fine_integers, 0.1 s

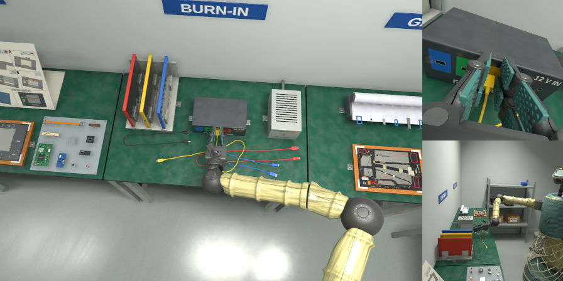R 897 -380 76, 83 -43 -35, -46 -89 0, 16. Base. Camera 468 -171 1306, 31 -13 -94, -39 -92 0
89730,-37993,7603,23179,-5586,15984,1613,0,0,0

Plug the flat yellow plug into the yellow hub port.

89750,-38045,7544,23187,-5593,15963,2602,-10,0,-3
